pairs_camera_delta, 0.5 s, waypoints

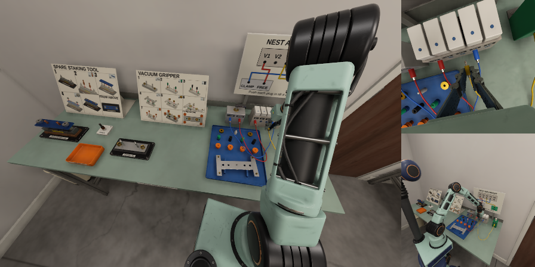R 392 -36 763, 3 38 93, 99 14 -8, 13. Base. Camera 649, 0 -61 -79

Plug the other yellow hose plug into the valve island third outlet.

position x=+1 y=-3 z=+2 rotation rx=+0.4 ry=-0.2 rz=-0.2 grip=-13 | base forward=+0 left=+0 turn_left=+0.0
